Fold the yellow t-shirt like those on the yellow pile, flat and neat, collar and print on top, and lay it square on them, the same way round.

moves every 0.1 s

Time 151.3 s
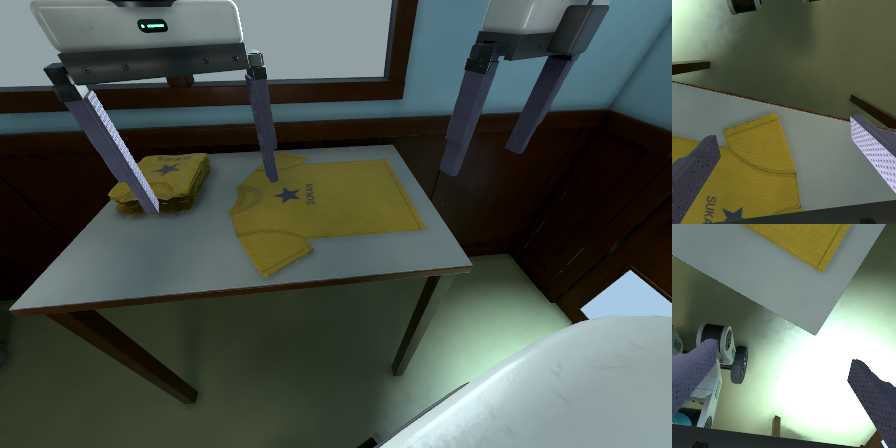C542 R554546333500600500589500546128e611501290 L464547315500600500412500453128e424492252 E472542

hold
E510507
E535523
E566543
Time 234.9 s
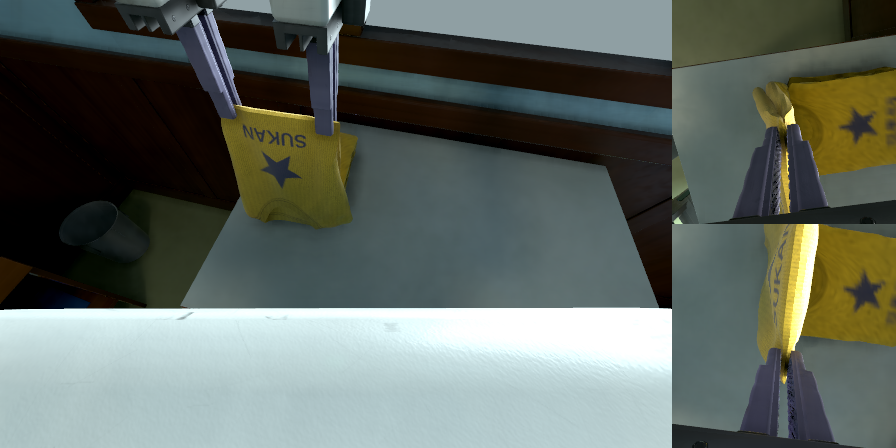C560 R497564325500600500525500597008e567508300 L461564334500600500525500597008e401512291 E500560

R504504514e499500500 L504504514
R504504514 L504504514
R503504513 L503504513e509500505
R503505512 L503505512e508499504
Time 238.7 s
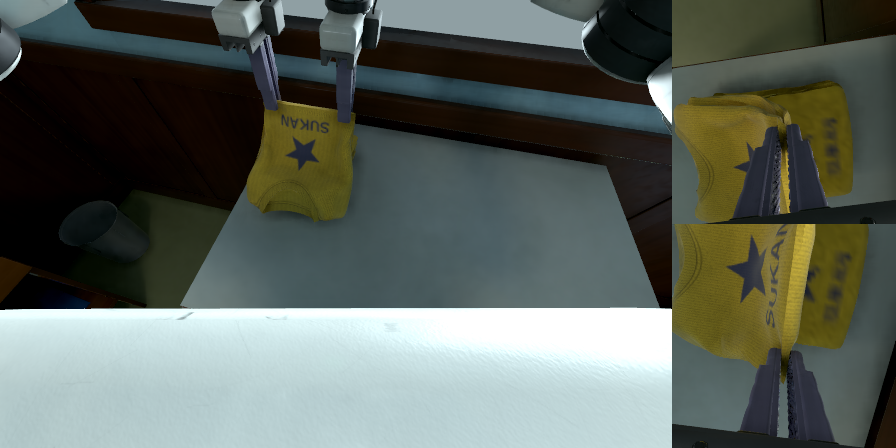C560 R505583356500600502525498597008e561520304 L469583365500600502525498597008e425522303 E500560

R503511512502500499500 L503511512502500499500
R502511512 L503512512502499500500
R503513512502500500500 L503512512502500500500
R503513512502500500500 L503513512503500499500
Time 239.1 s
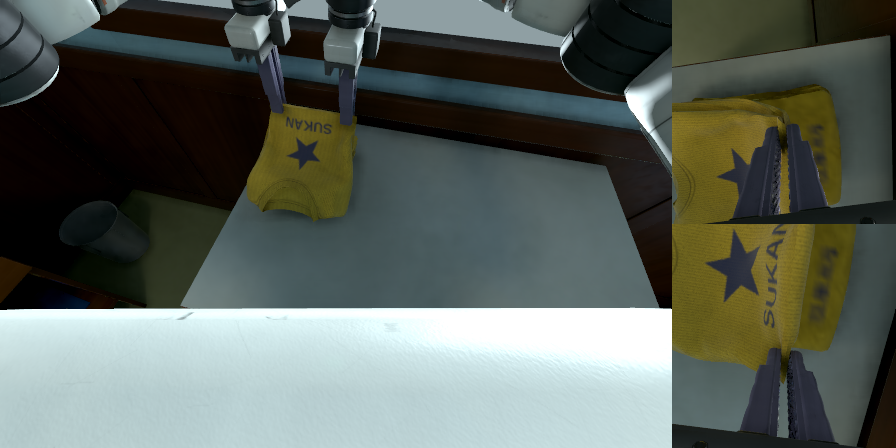C560 R506589361501600505525495597008e558523304 L470589370501600504525496597008e429525304 E500560

R503513511502499499500 L502513511503500499500
R502513511503500499500 L503513511503500499500
R503514511504500500500 L504513511503500499500
R503514510503500500500 L503514510503500500500e506504501
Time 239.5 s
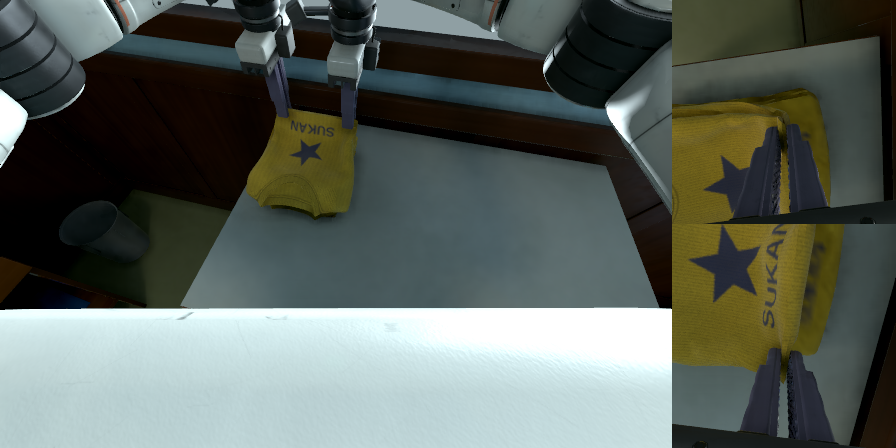C560 R508595366502600509525491597008e557526305 L472595375502600508525491597008e431529305 E500560

R503513510503500499500 L502513510503500500500
R502512509503500499500 L502512510503500499500
R502512509503500499500 L502512509503500499500
R502512508503500499500 L502512508503500499500
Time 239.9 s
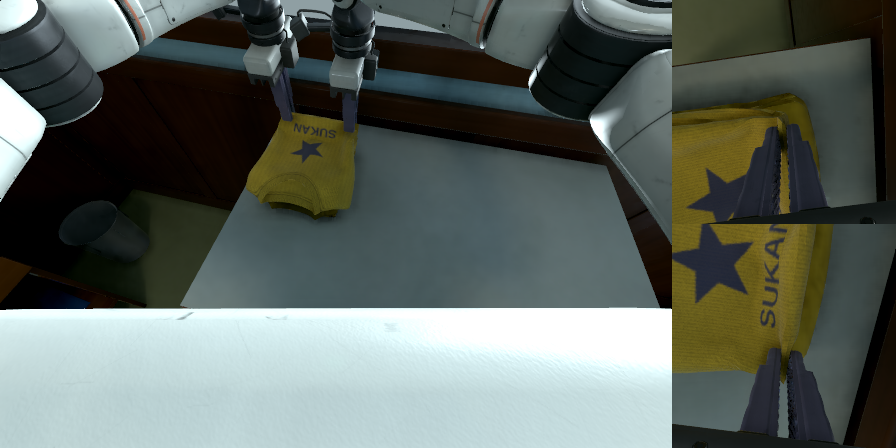C560 R509600370504599513524487596008e556529305 L473600379503599512525487596008e434531305 E500560

R502511508503500500500 L502511508503500499500
R502510507503500500500 L502510507503500500500
R502509506502500499500 L502510506503500500500
R501508505502500499500 L501509505
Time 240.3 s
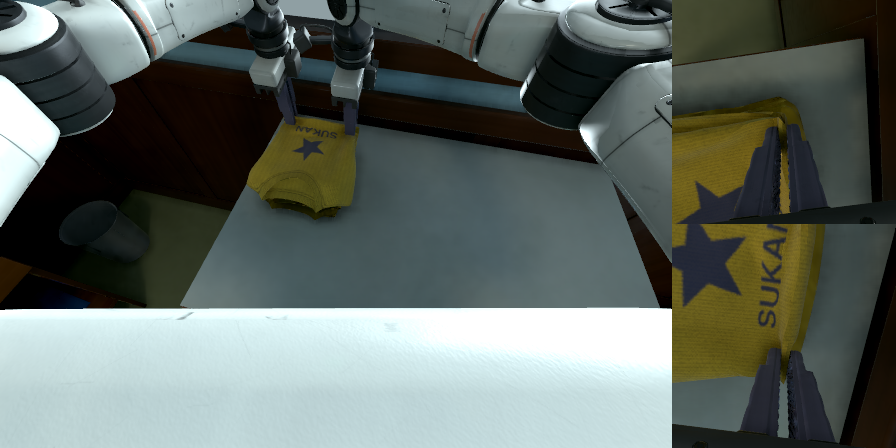C560 R510605373504599516524483596008e555532305 L473605382504599516525483595008e434534305 E500560

R500507505 L500507505502500499500
R501504503501500500500
R500502501501500500500 L500501501
hold
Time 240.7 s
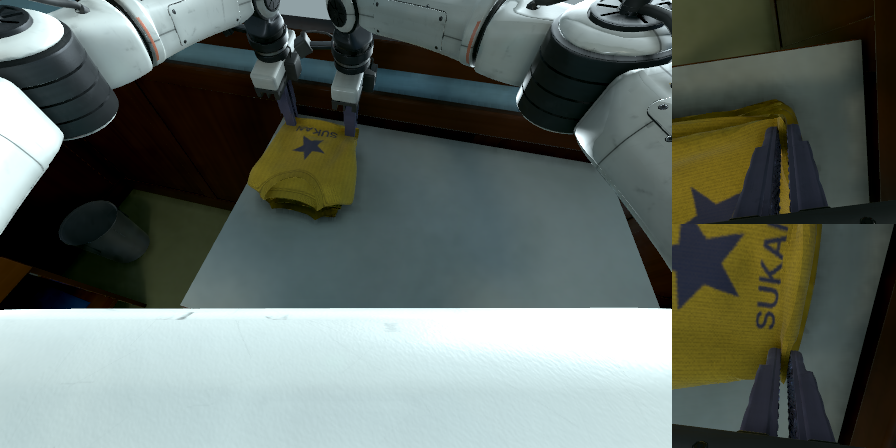C560 R510606374505598518524482595008e555533305 L473606383505598518524482595008e434535305 E500560

hold
hold
R500500500
hold
L501501501
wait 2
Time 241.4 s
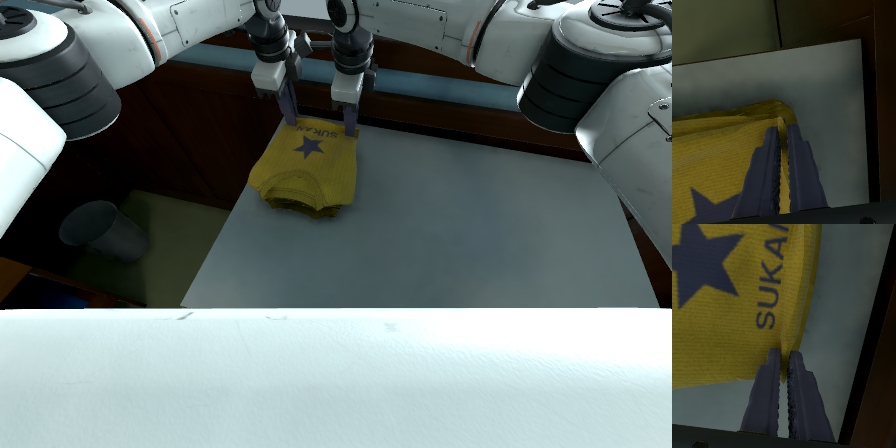C560 R510606374505598518524482595008e555533305 L474606383505598518524482595008e435535305 E500560

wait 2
R499497499499500500500 L499497498499500501500
R499493497498500500500e498493499 L498493495498500501500
R498490495498500501500 L498490494497499500500
R498489494498500501500 L498489494497499500500
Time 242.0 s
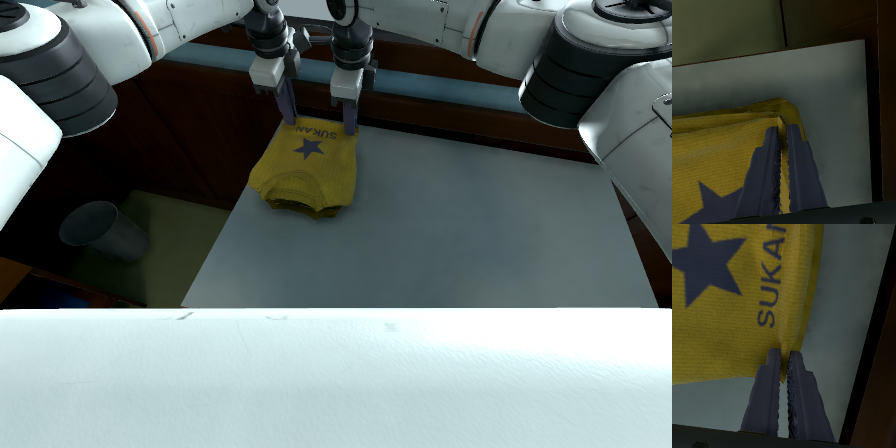C560 R509604372504599515524484596008e555531305 L473604382504599515524485596008e435534305 E500560

R499489493497500501500 L499488493497500501500
R499488492497500500500 L498487493498500501500
R498486492497500500500 L498487491497500501500
R497486491497500501500 L497486491497500501500
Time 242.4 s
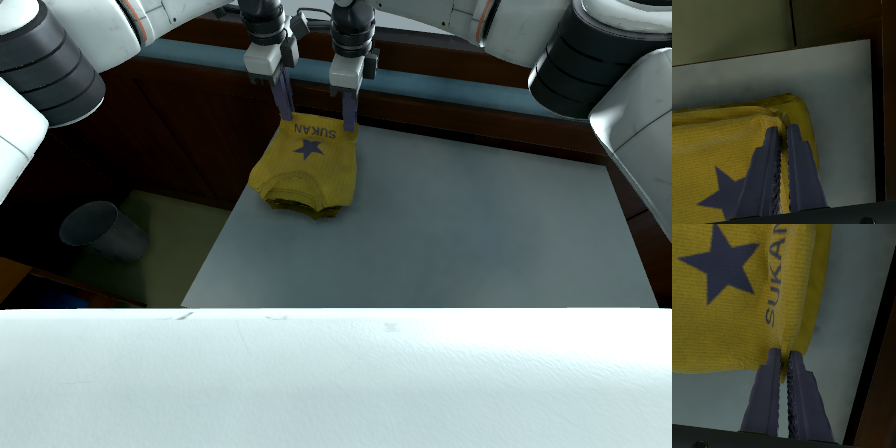C560 R508598369503599511525488596008e556529305 L472599378502599511524489596008e434531305 E500560

R497486490497500501500 L498485491497500500500
R498486490497500501500 L497486489497500500500
R497485489497500501500 L497486488497500500500
R497484488497500502500 L497484488497500500500
